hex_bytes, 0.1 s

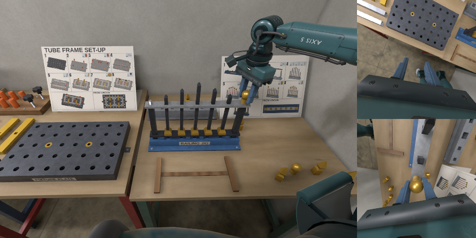R 232 326 476, 1 100 0, -40 1 92, 31. L -377 236 155, -7 94 34, 98 0 19, 43. Base. Head -21 42. Camera 568, 0 67 74, 100 0 0

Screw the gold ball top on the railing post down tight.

7FF8008007FC816A8CC608008008008008008009C9800800800800800
